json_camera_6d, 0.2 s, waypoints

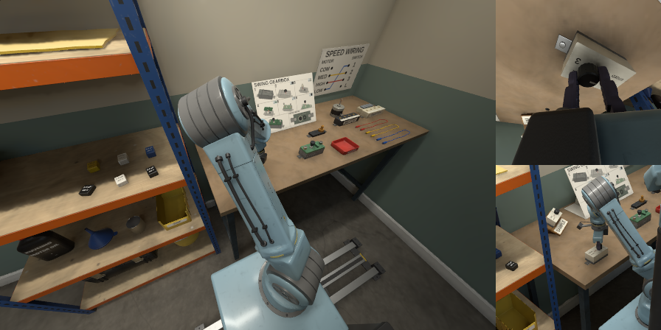R 33 17 733, 0 71 71, -44 64 -64, 27. Camera 594, 0 -70 -71
{"arm": {"position": [0.033, 0.017, 0.733], "rotation": [0.900, 0.311, -0.307, -0.437, 0.635, -0.637], "gripper": 0.027}}

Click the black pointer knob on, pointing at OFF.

{"arm": {"position": [0.033, 0.016, 0.732], "rotation": [0.900, 0.309, -0.308, -0.436, 0.637, -0.636], "gripper": 0.017}}
